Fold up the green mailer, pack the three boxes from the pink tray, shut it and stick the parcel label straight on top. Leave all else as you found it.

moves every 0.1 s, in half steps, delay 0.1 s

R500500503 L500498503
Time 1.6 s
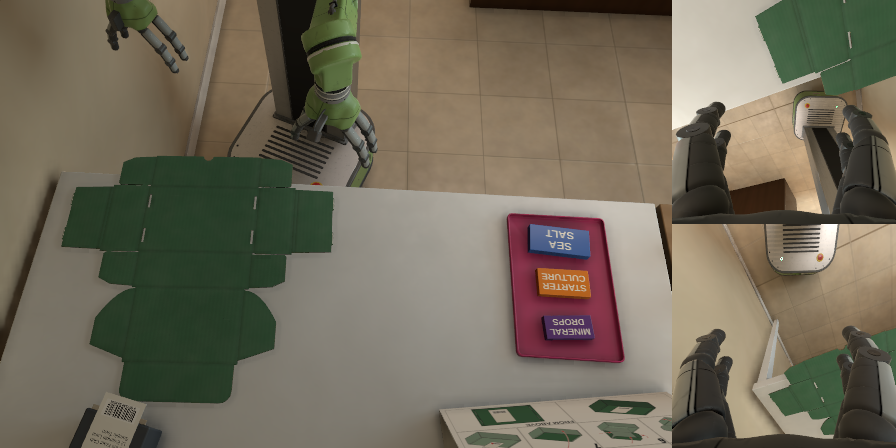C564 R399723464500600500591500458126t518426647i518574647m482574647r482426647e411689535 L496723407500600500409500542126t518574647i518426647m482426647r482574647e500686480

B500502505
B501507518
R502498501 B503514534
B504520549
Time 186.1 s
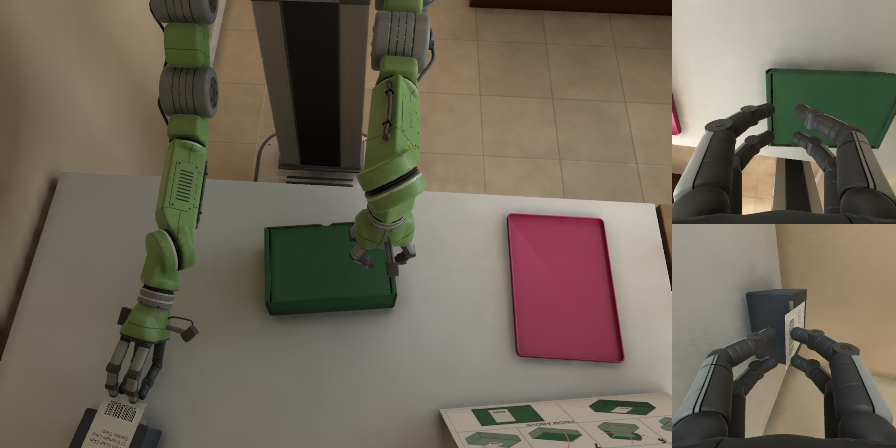C564 R407747294474534410491406468016t518484647i518516647m482516647r482484646e428711428 L516725350500600500400500493021t519518647i518482646m482481647r482518646e524678426

R496498489
hold
L500498503
hold
hold
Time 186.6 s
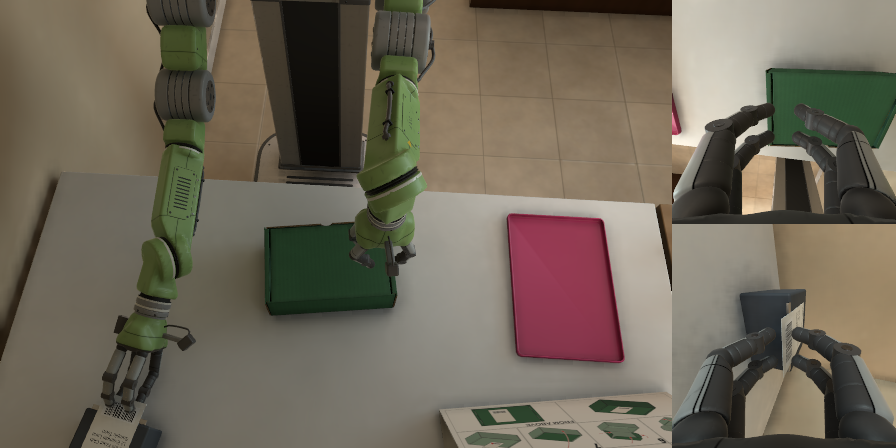C564 R406747291474534410490406468017t518484647i518517647m482517647r482484647e427708423 L516725350500600500400500493021t519518647i518482646m482481647r482518646e524677426

hold
hold
R500496503
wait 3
R497496503t500505500i500495500m500495500r500505500
hold
R500496503t500505500i500495500m500494500r500505500
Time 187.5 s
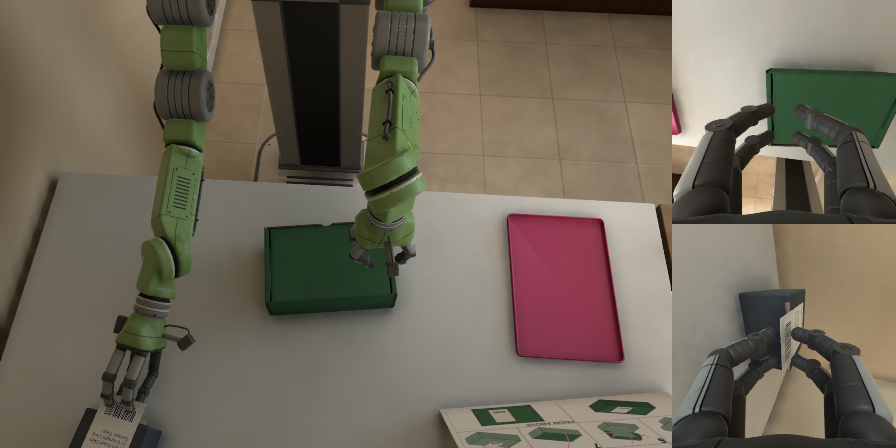C564 R406747291474534410491406468013t518486647i518515647m482515647r482486647e427708424 L516725350500600500400500493021t519518647i518482646m482481647r482518646e524677426

Rt500505500i500495500m500494500r500505500
Rt500505500i500495500m500494500r500505500
Rt500505500i500495500m500494500r500505500
Rt500505500i500495500m500495500r500505500
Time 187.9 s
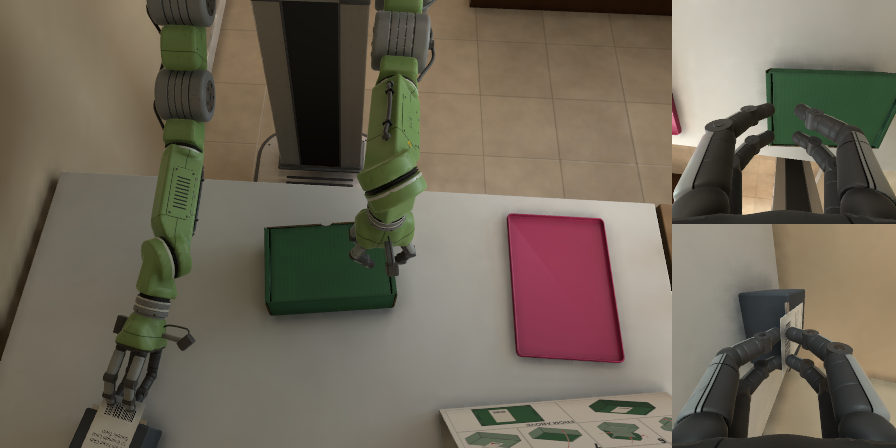C564 R406747291474534410490406468001t518492647i518509647m482508647r482491647e427708424 L516725350500600500400500493021t519518647i518482646m482481647r482518646e524677426

R500494503t500505498i500493497m500492497r500507497
R500480503t500513492i500480489m500479488r500520489
R500468503t500521486i500469479m500468478r500530479
R500460506t500523485i500468478m500466476r500532477
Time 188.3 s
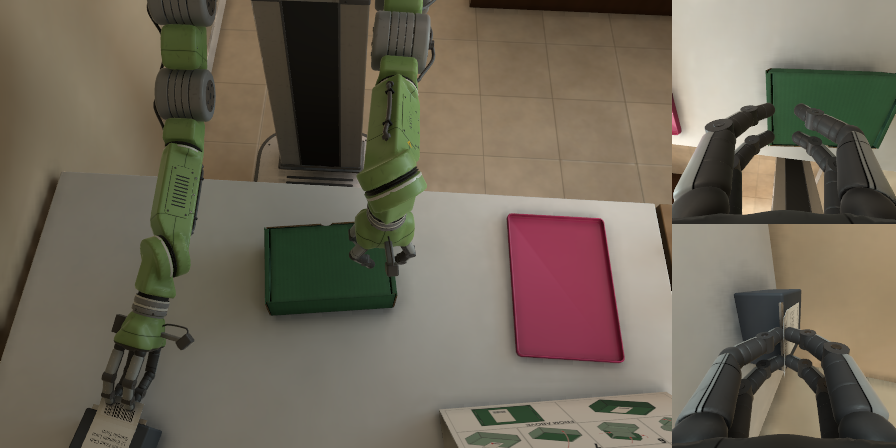C564 R406744291474534410490406468000t518494646i518507646m482506647r482494646e427708424 L516725350500600500400500493021t519518647i518482646m482481647r482518646e524677426

R500454506t500521487i500469479m500468478r500531479
R500454506r500530481
R500456503t500520488
R500458500
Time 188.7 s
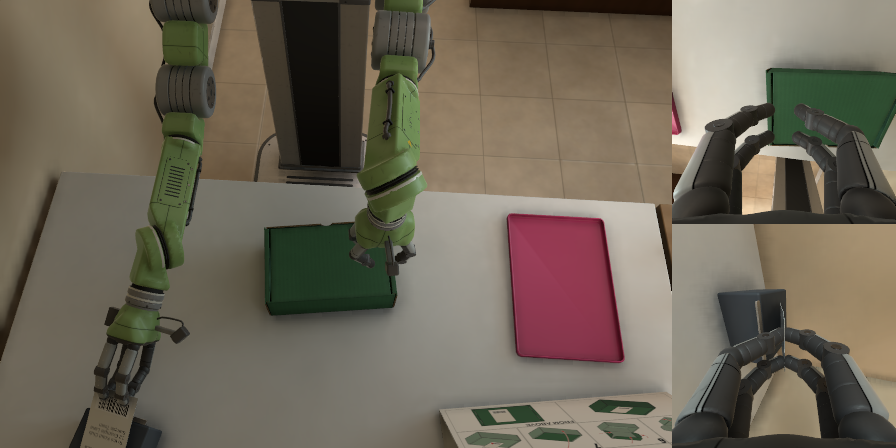C564 R406735292474534410490406468000t518496645i518506645m482505646r482495645e427708426 L516725350500600500400500493021t519518647i518482646m482481647r482518646e524677426

R500462500
R499476502
R500488503500500500500
hold
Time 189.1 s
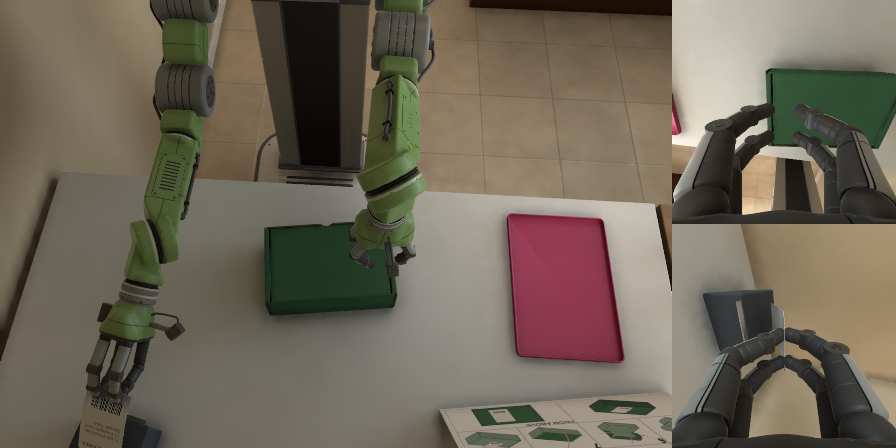C564 R406729291474534410490406467000t518496645i518506645m482505646r482495645e427707426 L516725350500600500400500493021t519518647i518482646m482481647r482518646e524677426

hold
R533492532500496500500 Lt500497500i500502500m500503500r500498500
R568486562502492501500 Lt500497499i500504499m500504499r500496499
R581484577502490501500 Lt500491497i500513496m500513496r500487496
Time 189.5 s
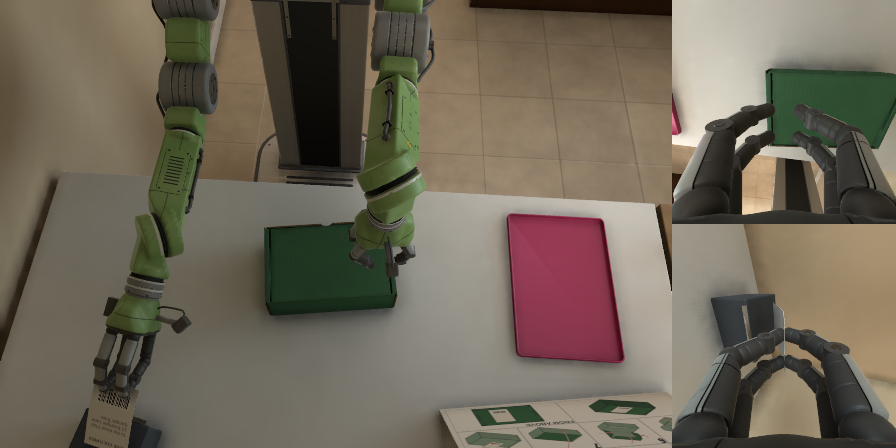C564 R411729296476535409491406467000t518496645i518506645m482505646r482495645e428709428 L516726350500600500400500493019t519517647i518482646m482482646r482517646e524677426

R583480575500490500500 Lt500499499i500502499m500502499r500498499
R583482573500490500500 Lt500495498i500508497m500508497r500493497
R581484571500490500500 Lt500504502i500494502m500495502r500506502
R580488570501490498500 Li500495502
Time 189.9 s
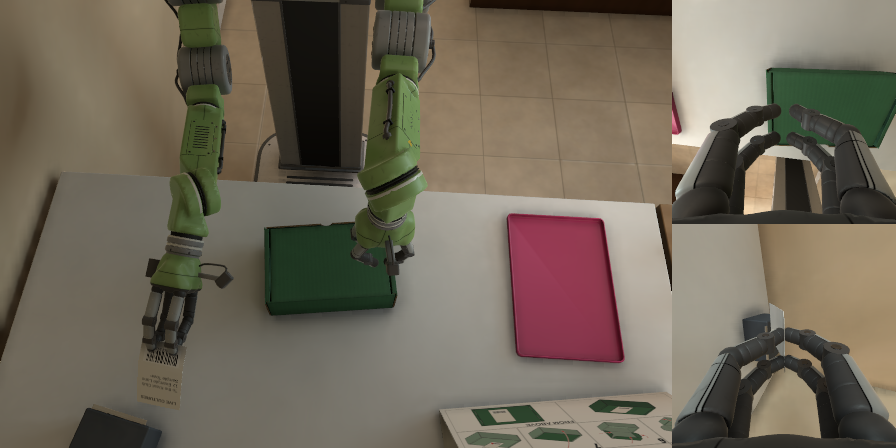C564 R429725311482535408494406466000t518496645i518506645m482505646r482495645e433715444 L516725350500600500400500493006t519512644i518490644m482490644r482510644e524677426

R581488571501490498500
R583492573500488500500
R583496573500488500500
R583500573500490500500
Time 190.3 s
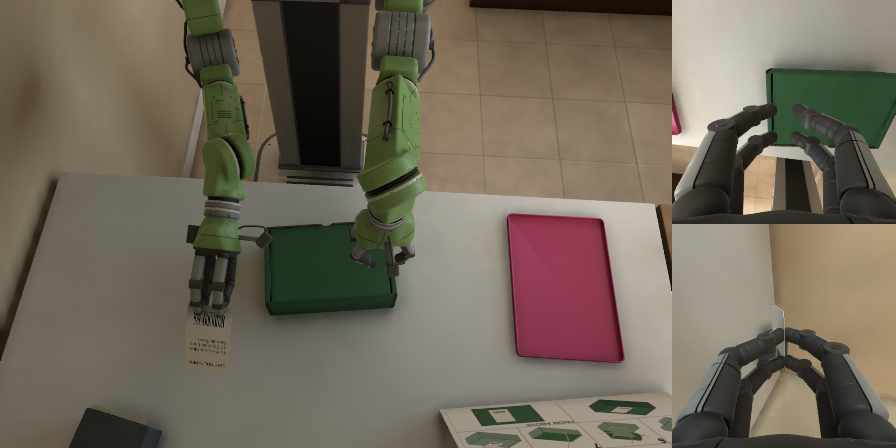C564 R447724326490536407496407464000t518496645i518506645m482505646r482495645e435718456 L516725350500600500400500493015t519516647i518484646m482485646r482516646e524677426

R581504574500490500500 L499498502
R581508574500490500500 L496496499
R583508573500490500500 L490494496
R583508573503490500500 L488494495
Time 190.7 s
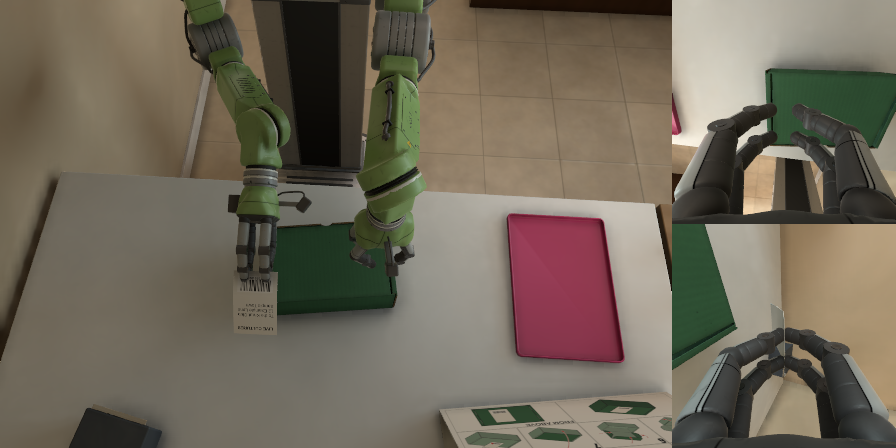C564 R465725342496536407499407464000t518496645i518506645m482505646r482495645e434720467 L516725350500600500400500493016t519516647i518484646m482485646r482516646e524677426

R583508573503488500500 L488494495
R583506573500488500500 L488492495
R577508570500490500500 L487492494
R557504553501492498500 L488492495
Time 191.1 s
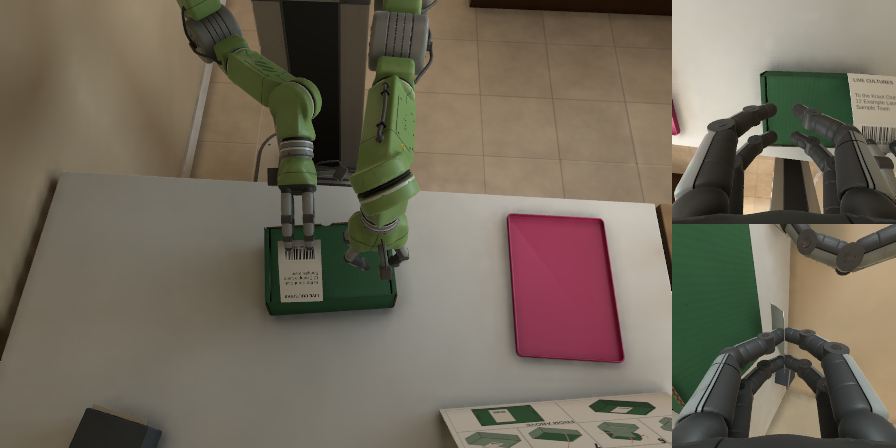C564 R483726357503537407502407463000t518496645i518506645m482505646r482495645e433720473 L513724348500600500400500493016t519516647i518484646m482485646r482516646e523676424

R535504533 L488492495
R518502516
R506500505500498500500
hold
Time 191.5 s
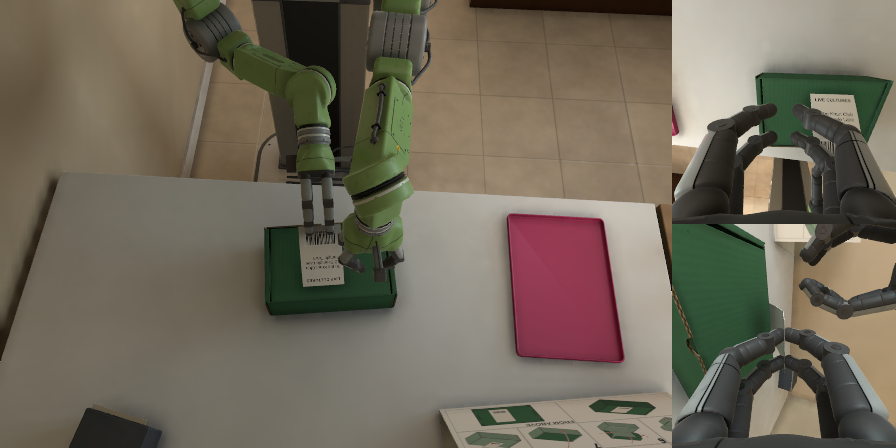C564 R490727363506538408503407462000t518496645i518506645m482505646r482495645e432721474 L511723347500600500400500493016t519516647i518484646m482485646r482516646e522675422

hold
hold
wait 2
L499498504
hold
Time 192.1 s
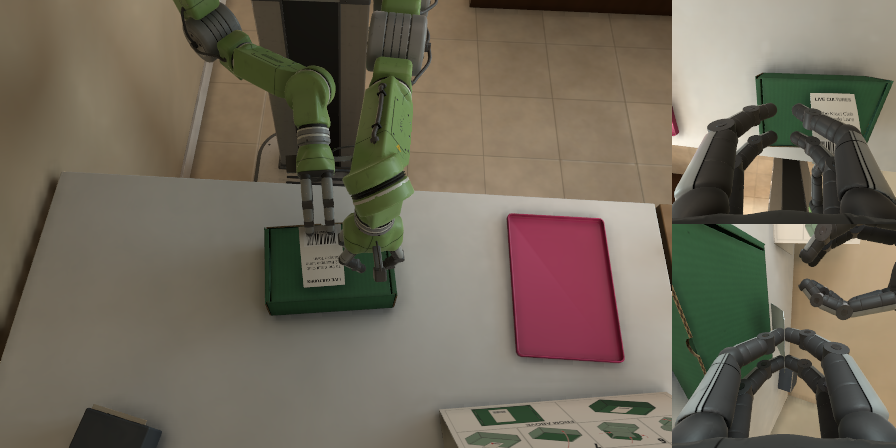C564 R490727363507538408503407463000t518496645i518506645m482505646r482495645e432721474 L511723347500600500400500493016t519516647i518484646m482485646r482516646e522675422

hold
hold
R500510503 L473504503
R500522503 L446512503
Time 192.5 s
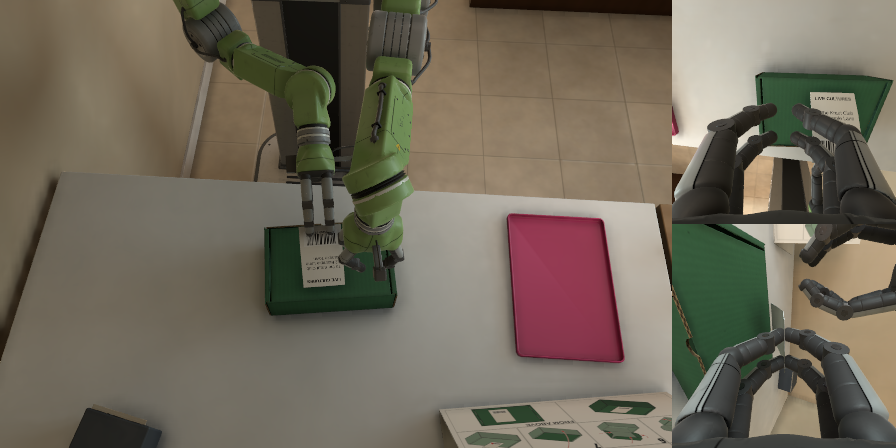C564 R490727363507538408503407463000t518496645i518506645m482505646r482495645e432721474 L511723347500600500400500493016t519516647i518484646m482485646r482516646e522675423

R497528503e499500502 L434514503e474510493
R498526506 L434514503
R498526509 L438520507
R499524513e495512506 L447526509e487502499
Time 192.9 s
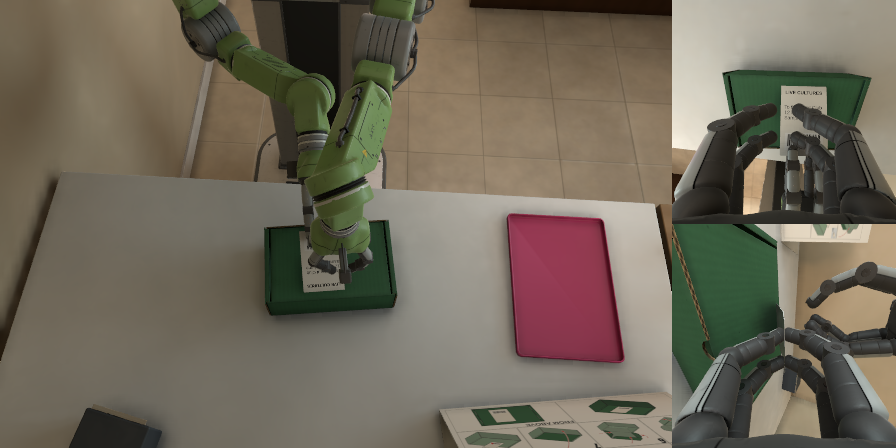C564 R489733363507538408503407462000t518496645i518506645m482505646r482495645e431721475 L497726348501600500400501493016t519516647i518484646m482485646r482516646e517676422

R500524516e497508503 L464540511e488522505
R500520516e497500503 L482550514e495538509
R501512508 L494544510
R501504498 L498534506
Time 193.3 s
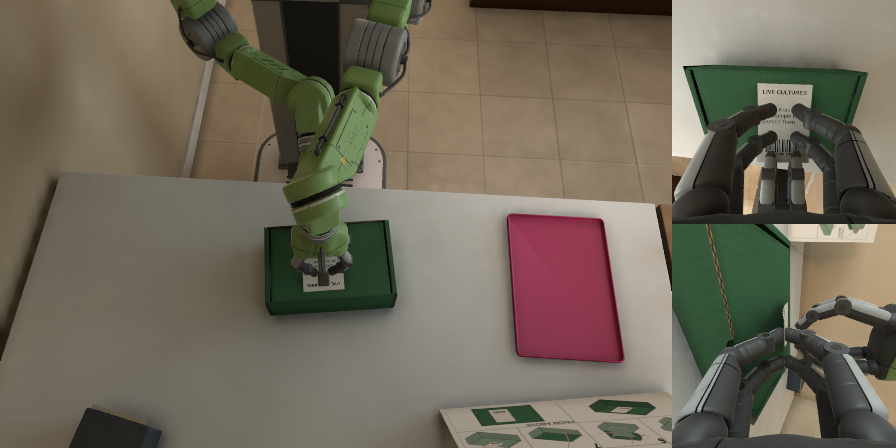C564 R489738366507538408503407462000t518496645i518506645m482505646r482495645e430722476 L490736350500600500400500493016t519516647i518484646m482485646r482516646e514680423

R501500493 L500528503
R501498493 L502526501
R501498493 L502526501m500499501
R501496493 L502528504m500498501
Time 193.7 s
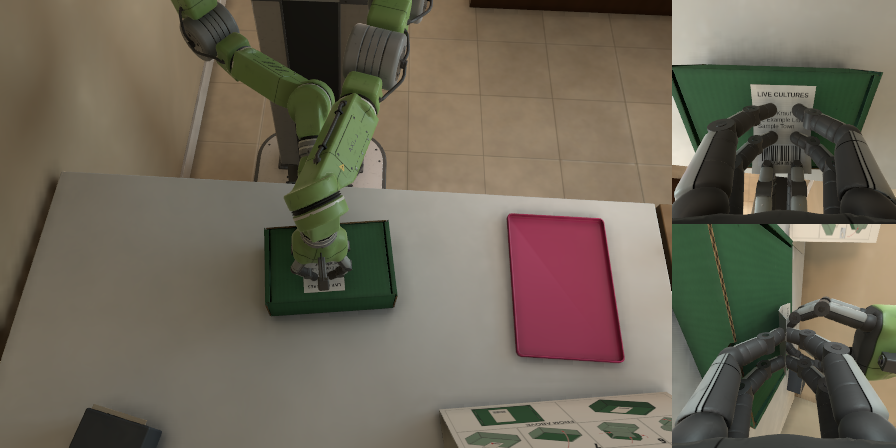C564 R489739364507538408503408462000t518496645i518506645m482505646r482495645e430722476 L490741350500600500400500493016t519516647i518484646m482485646r482515646e514684423

L502524504r500501501
R500488497 Lr500501502
Lm500497502
Rt500520489i500469479m500467477 Lr500502503
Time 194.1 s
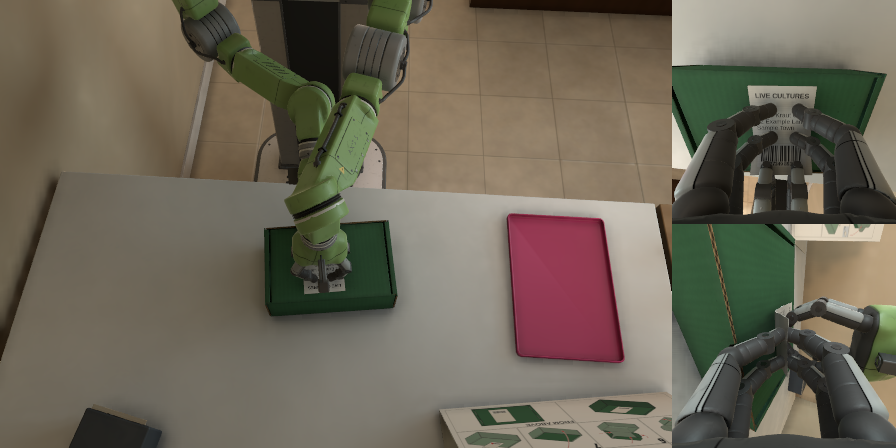C564 R489740364507539408503408461000t519496645i518506646m482506646r482494646e431722475 L490742350500600500400500493016t519516647i518484646m482485645r482515645e514684423

L502518507
hold
Rt500515492i500475485m500474484r500524486 Lm500497502r500503503
R502488501t500505498i500491496m500491496r500509496 Lr500504503
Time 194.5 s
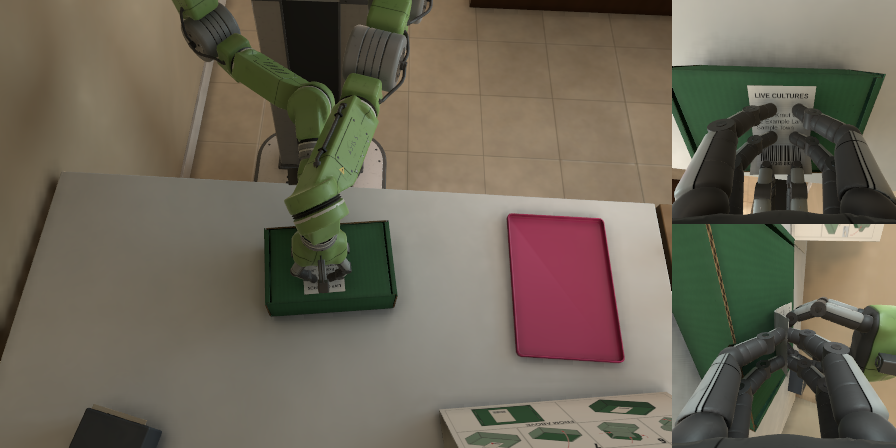C564 R489739364507539408503408461000t519495645i518506646m482505646r482494646e431722475 L490742349499600500400499493016t519516647i518484646m482485646r482514645e514684423

R500488503t500499500i500501500m500501500r500500501 Lm500497503
Ri500501500m500501500r500499500 Lr500505503
R500494506t500501499i500502500m500502500 Lm500496502r500505503
Rt500502498i500503500m500503500r500502498 Lr500505503
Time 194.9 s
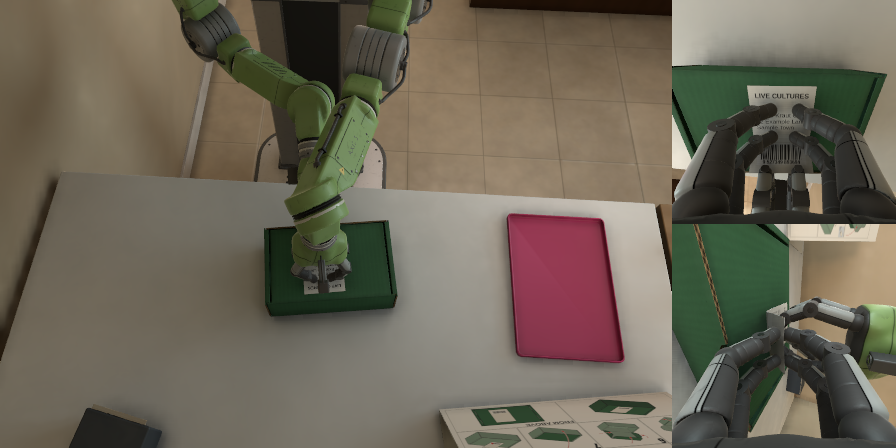C564 R489738363507538408502407462002t519489648i518507646m482507647r482488648e431722475 L490743349500600500400500493016t519516647i518484646m482485647r482514646e514684423

Rt500499498i500506500m500507500r500499498 L502516507500500500500m500495502r500506503
Rt500492498i500512500m500513500r500493497
Rt500489498i500513500m500513500r500490497 Lm500495502
R499504513t500489498m500510500r500491497 Li500499501r500507502
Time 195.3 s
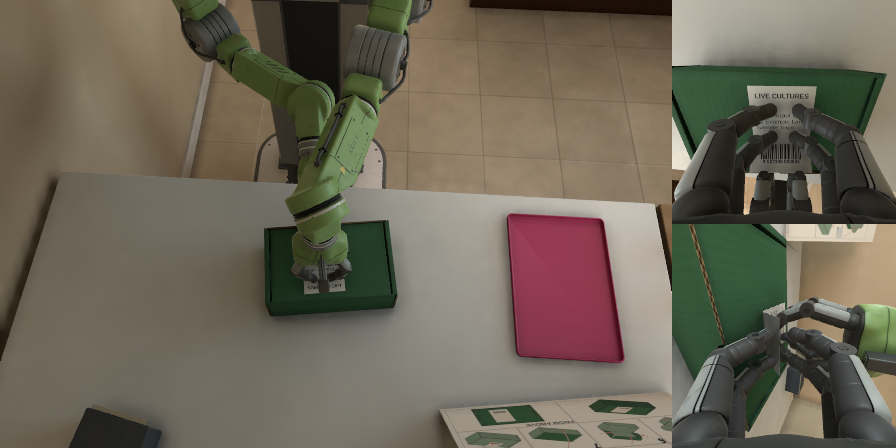C564 R489737363507537407502407463016t519483647i518515646m482515647r482481647e431722475 L490743350499600500400499493016t519516646i518484646m482485647r482514647e514685423

R498504517t500492499r500494498 Lm500494502
R499506523t500496499 Lr500508502
R497508527t500504499i500494499m500493498r500505498
R498508530t500515496i500482494m500481493r500518494
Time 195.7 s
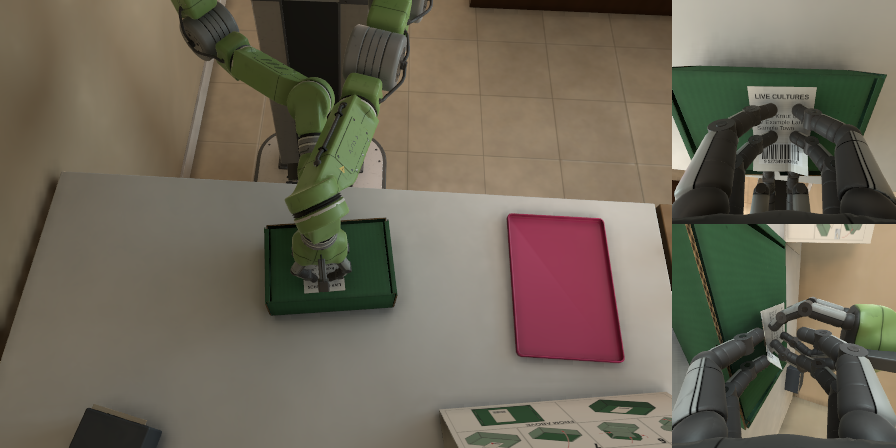C564 R489736365507537407503407463035t519471646i518522646m482522647r482474647e430722476 L490743350499600500400499493015t518516646i518485646m482485647r482515647e514685424

R496508531t500523493i500471487m500470487r500531487 Lm500494502
R496504531t500521493i500472486m500472486r500534483 Li500498502
R496500531t500508498i500490496m500490496r500522489 L503516503
R496494544t500503501i500499502m500501503r500515493 Li500497502
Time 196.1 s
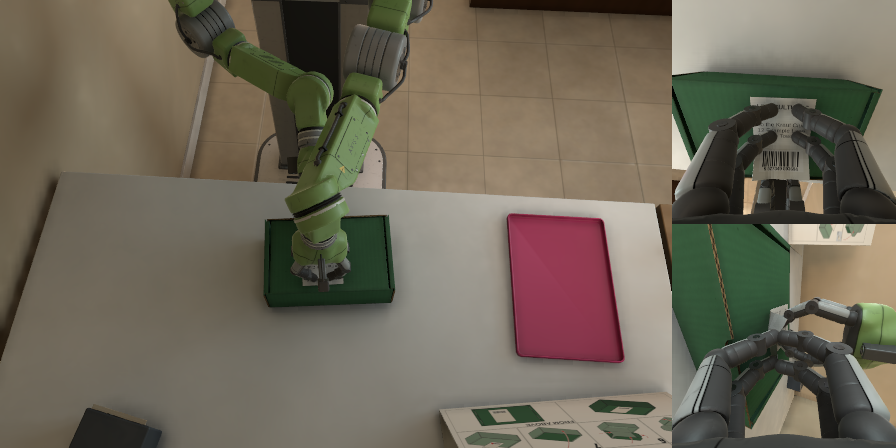C564 R489738369507537407502407463000t519489641i518500638m482496636r482486646e428722478 L490743350499600500400499493014t518516646i518486646m482484647r482518647e514685424

R491492562t500500502i500503504m500506506r500511496 L503514503i500496502
R483490568t500489504i500521507m500526509r500492500 L503498503i500495502m500495501r500503501
R473486564r500492499 L503482497
R462486555i500517504r500490500 L503470484i500498500r500500501
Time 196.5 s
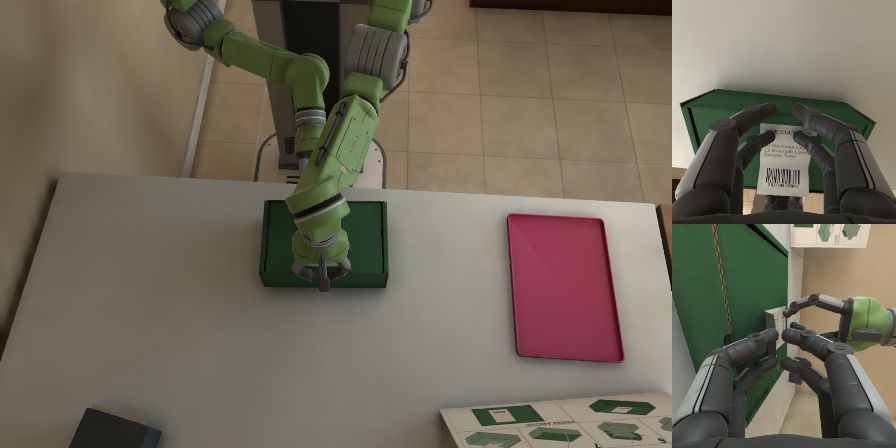C564 R487735381507537407502407463010t519484645i518510644m482509644r482484646e421721482 L490742350499600500400500493017t519516647i518483648m482481648r482520648e514684423

R457490542t500496501 L503468476i500501499m500502499r500497499
R470496525m500503501r500497500 L502482483m500504499r500496499
R489500509r500501500 Lm500505499r500496498
Rr500502500
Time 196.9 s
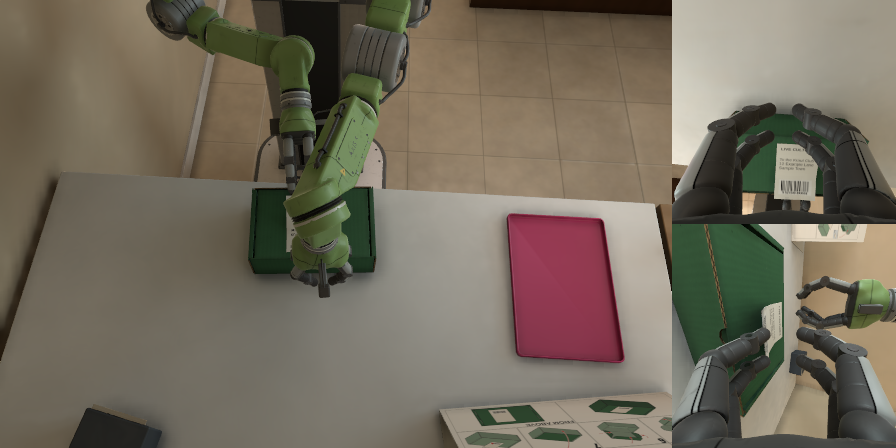C564 R480733388507538408502407463028t519478646i518522646m482522646r482475646e412718488 L490737346500600500400500493017t519516647i518483647m482482647r482518647e513680419

Rr500503500
R500500503
hold
Rt500496500i500504500m500504500r500497500 L496494520500502500500
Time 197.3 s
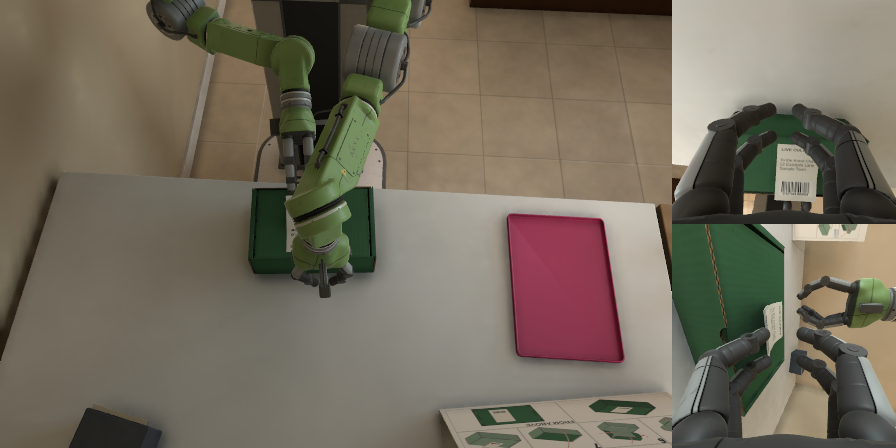C564 R480734388507538408503407462029t519477646i518522646m482523647r482477646e412718488 L491737346500600500400500493017t519516647i518483647m482484647r482516646e513680420

R502498501r500496500 L489488549
R502496501i500504500 L479488569500504500500
R500494503 L469494574500506500500
Re502498501 L466510569501508498500e497520548
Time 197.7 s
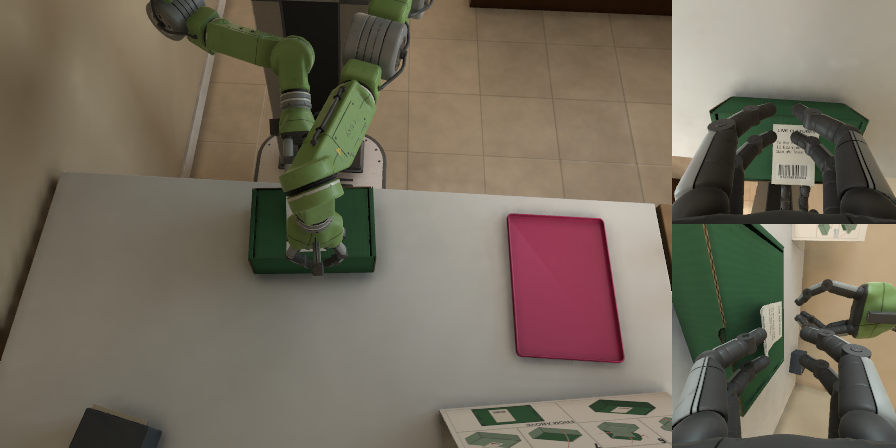C564 R480733388507538408503407462036t519474647i518526646m482526647r482474647e412718488 L487735356500600499400500495017t519516647i518483647m482484647r482516646e514681427

L471528554501506498500
L481534537503504500500
L491526516
L499516504
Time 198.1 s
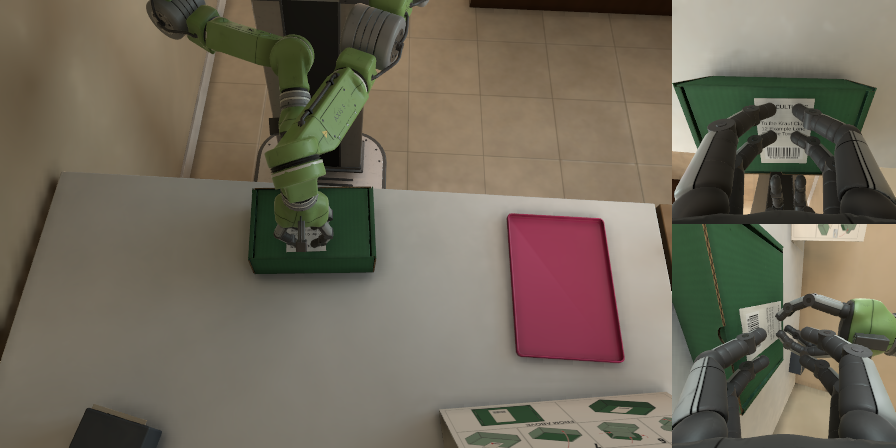C564 R480733388507538408503407462037t519473647i518527646m482527647r482473647e412718488 L482741366500600500400500499017t519516647i518483647m482484647r482516646e513686436

L502514501
L503512503
L502516504
L500518503
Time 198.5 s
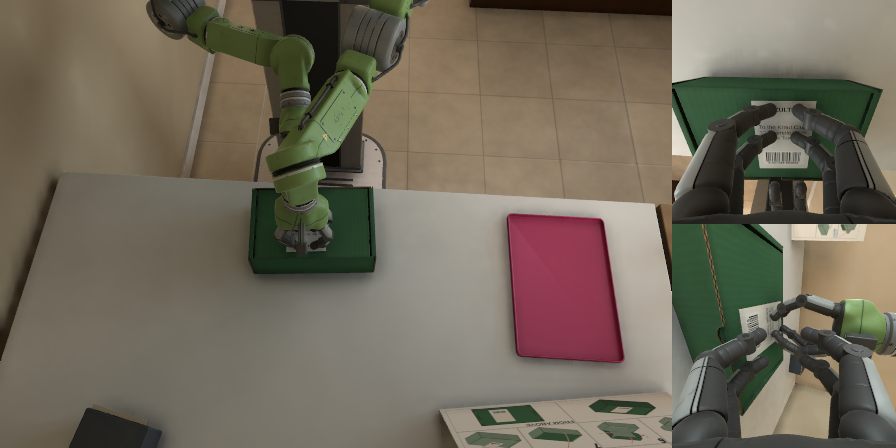C564 R480733388507538408503407463037t519473647i518527646m482527647r482473647e412718488 L482743366500600499400500499016t519516646i518484646m482484647r482516646e514687436

hold
R500500503
R501502511
R500502521
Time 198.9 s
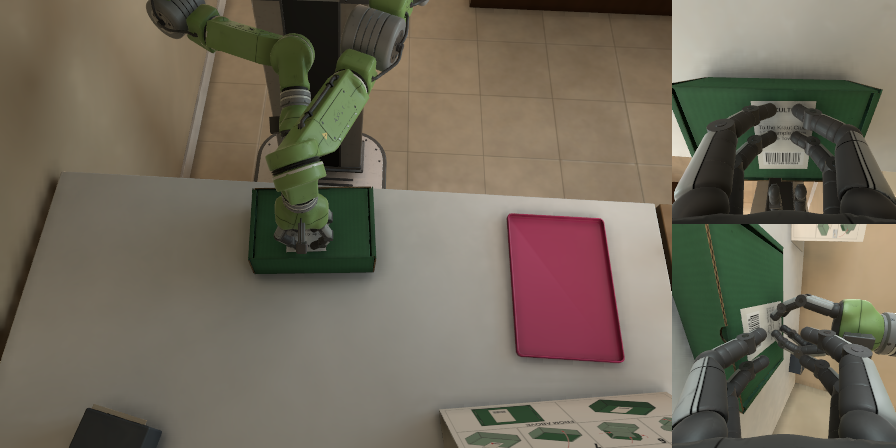C564 R480733389507537408503407463037t519473647i518527646m482527647r482473647e412718488 L482743366500600499400500499016t519516646i518484646m482484647r482516646e514687436

R500502524 Li500501501
R496502526
R491502529 Lt500500501
R487500533
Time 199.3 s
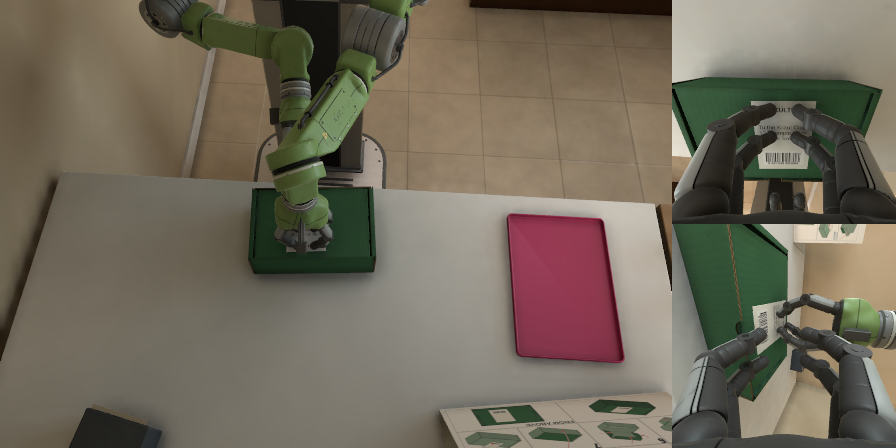C564 R480733395507537408503407463037t519473647i518527646m482527647r482473647e408717488 L482743366500600499400500499016t519516646i518484646m482484647r482516646e514687436

R485498535
R489500525
R496500510
hold
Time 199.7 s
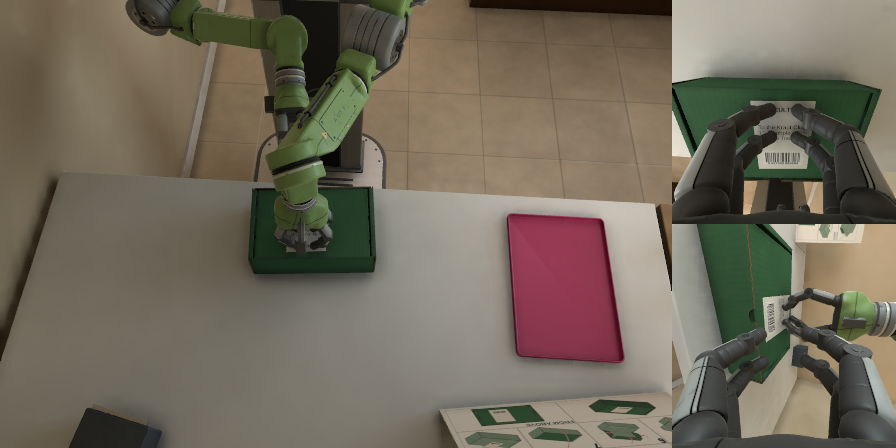C564 R477733401507537408503407463037t519473647i518527646m482527647r482473647e402715487 L482743366500600498400500499016t518515647i518483646m482484647r482516646e514687436

Lt500501501
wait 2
Li500502501
R501502496 Lt500502500
R501504496
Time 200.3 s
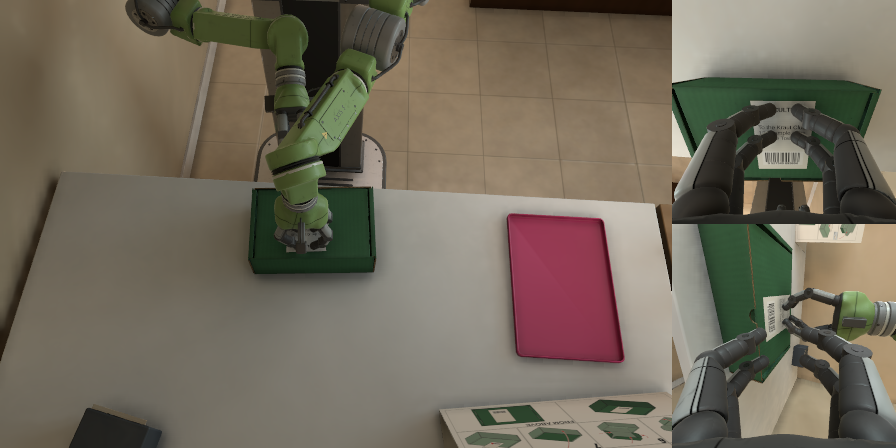C564 R477733401507537408503407463037t519473647i518527646m482527647r482473647e402715487 L482743366500600498400500499016t518515647i518483647m482484647r482516646e514687436

hold
hold
R473490497 L501496508
R446480498 L501476517
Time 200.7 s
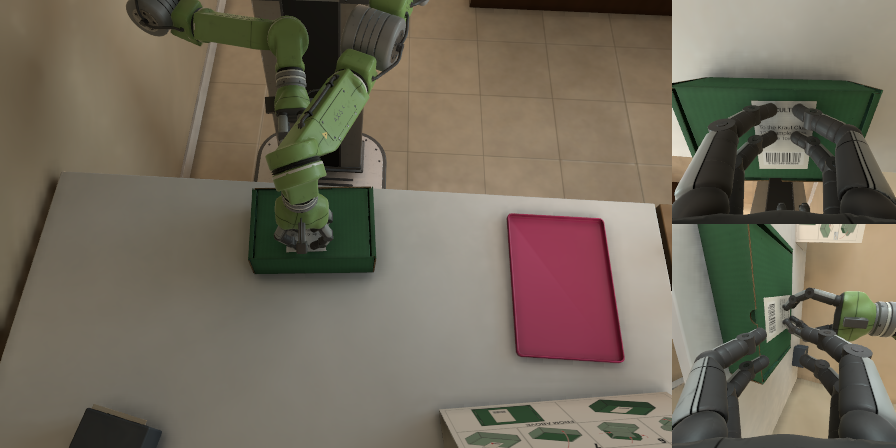C564 R477733401507537408503407463037t519473647i518527646m482527647r482473647e402716487 L482743366500600498400500499016t518516646i518484646m482485647r482516646e514687436

R436476500 L499468531
R436476503 L499476550500500500500t500499500i500499499
R438474504 L498484560
R441476504 L502490558
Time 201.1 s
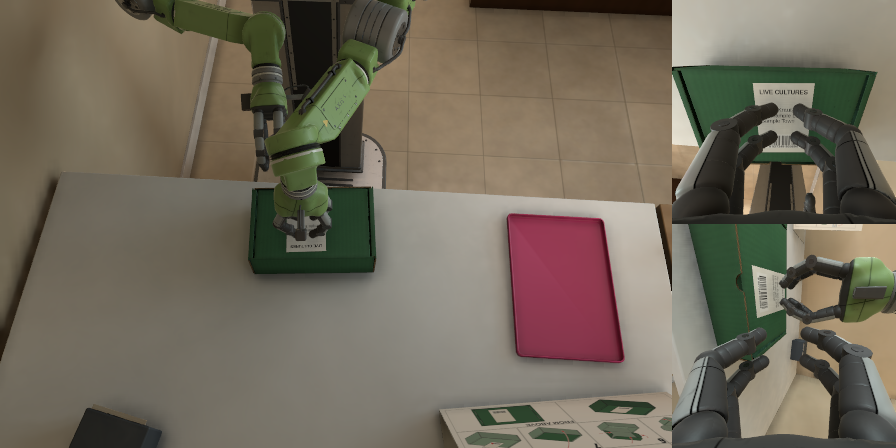C564 R464729400507538408503408462037t519473647i518527646m482527647r482473647e394710497 L482738372500600499400500499016t518517647i518485647m482485647r482516646e515685442

R439478500 L503508548
R443480498 L501526535
R464486498 L500528518
L500524506
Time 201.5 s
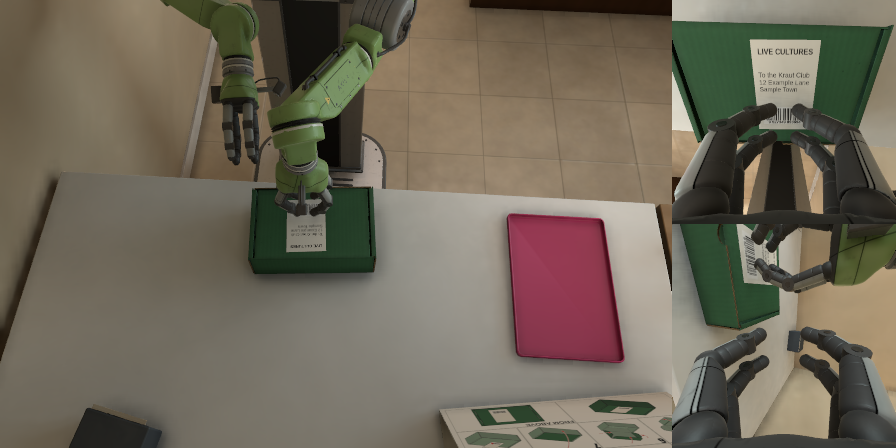C564 R451724400507538408503407462037t519473647i518527646m482527647r482473647e394702514 L482739382500600499400500499016t518516647i518484646m482485647r482516646e518688450

R498498499 L502522501
R500500500 L503520500
Re497522495 L502512501
Re497524495
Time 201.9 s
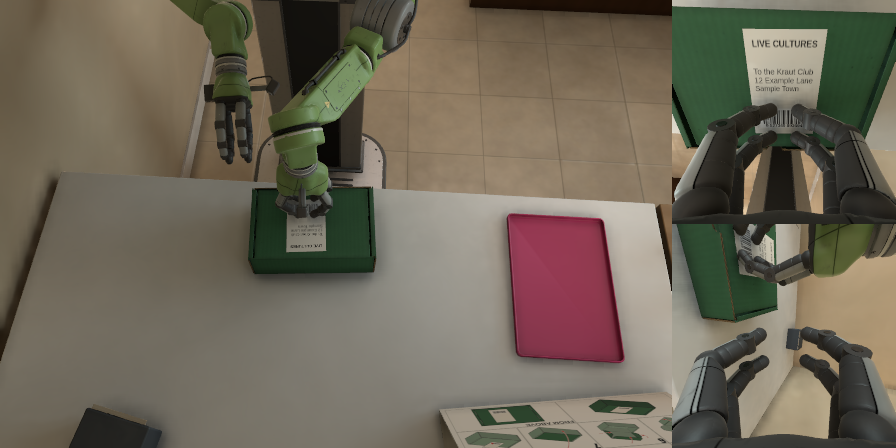C564 R450723400507538408503407462037t519473647i518527646m482527647r482473647e395701516 L482743383500600499400500499015t518515646i518484646m482485647r482516646e518690451

Re498520496
Re498518496 Lt500501501i500499501
Re498518496 Lm500499500
Re498516496
Lt500502501
hold
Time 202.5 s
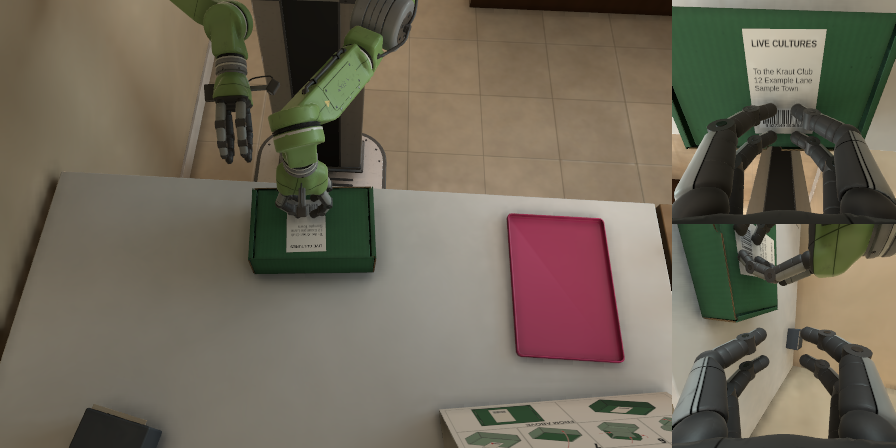C564 R450723400507537408503407463037t519473647i518527646m482527647r482473647e395702516 L482743383500600499400500499015t518515646i518484646m482484647r482516646e518690451

Rt500497500i500503500m500503500r500497500 L504504501t500506501i500496501m500497500r500503500
Rt500495500i500505500m500505500r500495500 L512472495t500512501i500489501m500492500r500508500e499496492
Re500500500 L522438487t500520500i500481501m500486500r500514500e499494483
L542426473t500514499i500485500m500487500r500513500e503488476
L563436465t500506499i500492499e508482473
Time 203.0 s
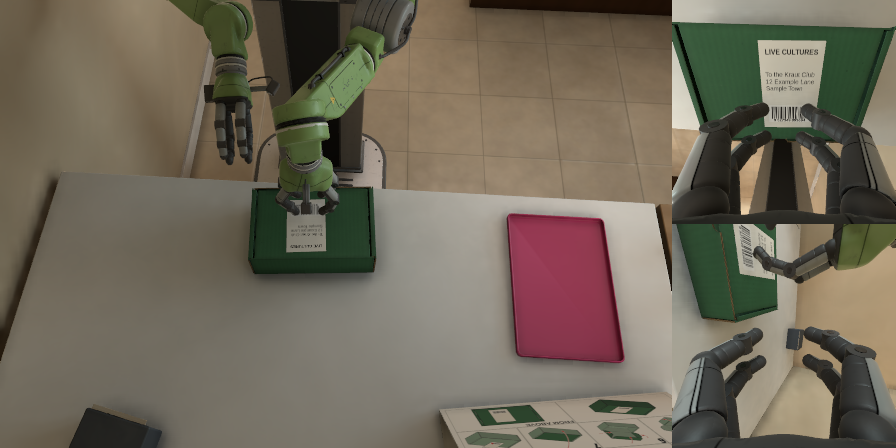C564 R450723400507538408503407463046t519469647i518531647m482531647r482469647e395702516 L485735381500600499400500499042t519530647i518472647m482475647r482525647e518689449

L574444461i500498499e511482470
L575448460e512482468
L571454461i500501500e512482468
L545472476
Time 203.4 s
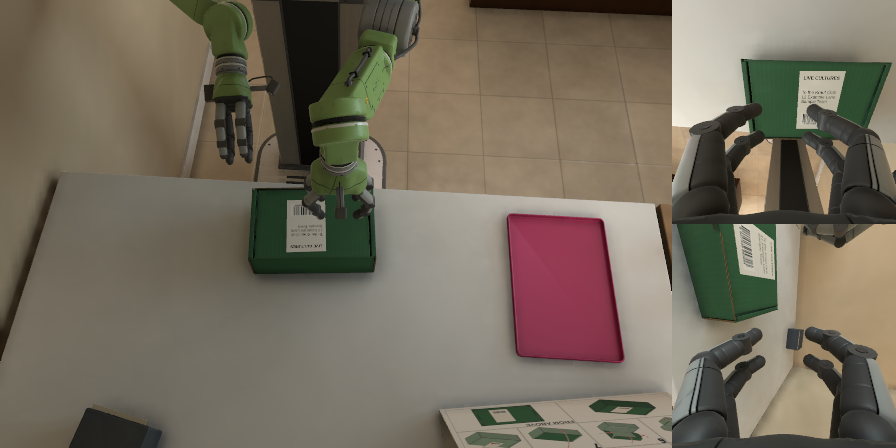C564 R450723400507538408503407463047t519469647i518531647m482531647r482469647e395702516 L500723372499600500400499499049t519533646i518468646m482469647r482531647e520686443

R502500501
hold
hold
hold
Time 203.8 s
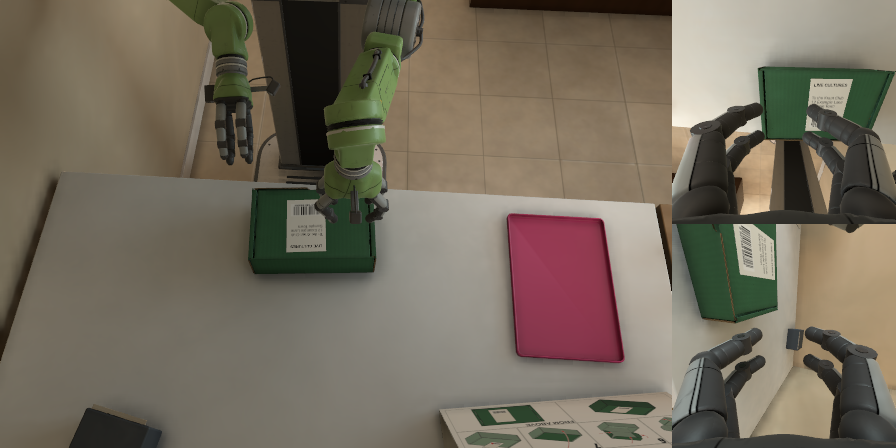C564 R450724400507538408503407462047t519469647i518531647m482531647r482469647e395701516 L504721370500600500400500499048t519532646i518468646m482469647r482531647e521684440

hold
hold
L503500500
R502498504 L503500500
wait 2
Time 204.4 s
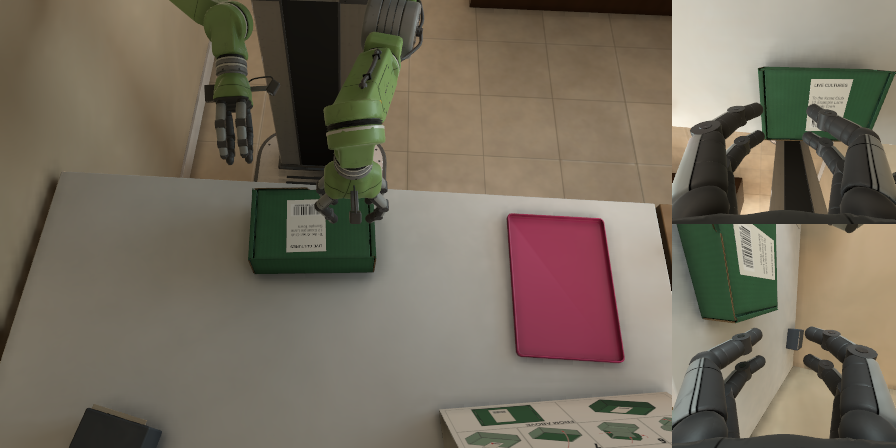C564 R450723400507538408503407463047t519469647i518531647m482531647r482469647e394701516 L504721370500600500400500499048t519532646i518468646m482469647r482531647e521684440

hold
hold
hold
hold
